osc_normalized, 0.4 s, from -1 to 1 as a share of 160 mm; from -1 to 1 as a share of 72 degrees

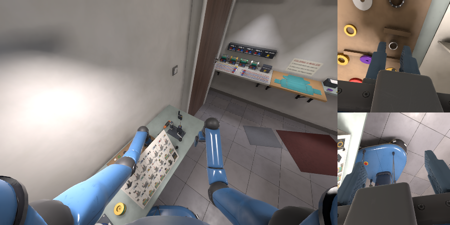R 507 -224 233, 0 0 -100, 0 -100 0, 94. L 581 195 46, 0 0 -100, -57 -82 0, 25. Base. Camera 110 2 962, 69 2 -72, 2 -100 0

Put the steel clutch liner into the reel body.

[0.000, 0.000, 0.000, 0.000, 0.000, 0.000, -1.00, 0.001, 0.002, -0.109, 0.000, 0.000, 0.000, 0.46, 0.000, 0.000, 0.000]
